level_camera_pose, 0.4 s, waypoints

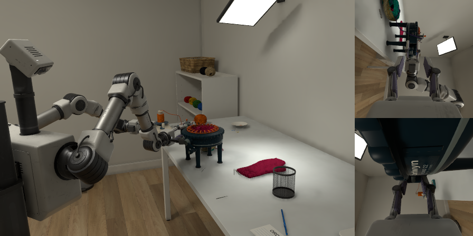R 1 443 1527, 61 0 79, 0 100 0, 34. L -149 439 1601, 92 0 -40, 0 -100 0, 49. Camera 582, -1 24 97, 100 4 0
R500611632561500579500600500034 L463610650592500460500400500049

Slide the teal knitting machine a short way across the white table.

R500611632562500579500600500058
